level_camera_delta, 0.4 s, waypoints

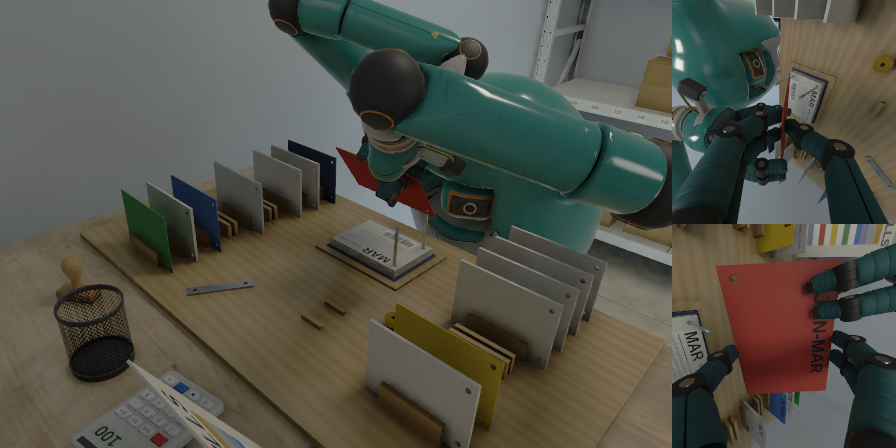R 77 310 721, -55 61 -57, -37 -79 -48, 100, tips 0 -59 146, 12 58 147, -12 58 147. L 99 286 660, 21 69 69, -52 68 -52, 0, tips 0 8 146, 12 -7 147, -12 -8 147. Base. Camera 512, 1 48 88, 100 -2 0

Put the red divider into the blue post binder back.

R500504506504500497485t500513501i500490501m500489501 L500485485500500500505t500506500i500494500m500494500 B500500500
